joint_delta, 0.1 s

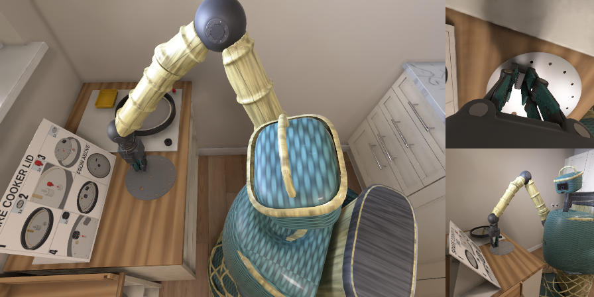R joints 151 2 24 115 -21 -41 98, 634 -40 822, 0 0 -100, -87 -49 0, 18. Torso joints 411. Base. Camera 117 228 1672, 24 -49 -84, -89 -46 1

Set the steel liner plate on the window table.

R501500500500500499500514 B500500500
